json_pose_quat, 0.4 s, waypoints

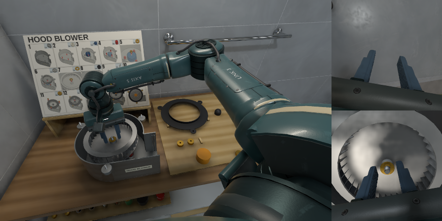R 484 -128 899, 0 1 -100, 23 97 1, 35. L -144 375 396, -42 -10 -90, -75 59 29, 41. Base. Head -40 40. Camera 95 -54 1312, 59 -49 -64, -64 -77 0
{"right": {"position": [0.484, -0.128, 0.899], "rotation": [0.002, -0.116, -0.993, -0.003], "gripper": 0.035}, "left": {"position": [-0.144, 0.375, 0.396], "rotation": [0.216, 0.447, -0.867, -0.056], "gripper": 0.041}, "base": [0.000, 0.000, 0.000], "head": [-0.690, 0.697]}

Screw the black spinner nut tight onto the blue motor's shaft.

{"right": {"position": [0.471, -0.185, 0.946], "rotation": [0.000, -0.044, -0.999, -0.004]}, "head": [-0.689, 0.696]}
